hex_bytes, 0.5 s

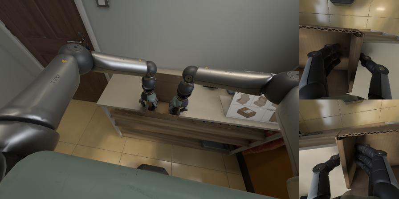R 181 618 385, 1 100 4, -98 0 21, 25, tips 0 -22 143, 23 22 146, 0 22 146, -23 21 146. L -8 625 429, -1 100 1, -98 -2 19, 46, tips 0 32 145, 23 -31 147, 0 -31 147, -23 -30 146. Base. Head 10 52. Camera 1446, 0 79 61, 100 0 0

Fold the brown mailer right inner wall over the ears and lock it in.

7FF7C57FA7427F6802F2C8008497F98007D67FC8007CB7FD8007C47F9800800800800800800A6280080080080080080080080F7FE800800800800800800800800
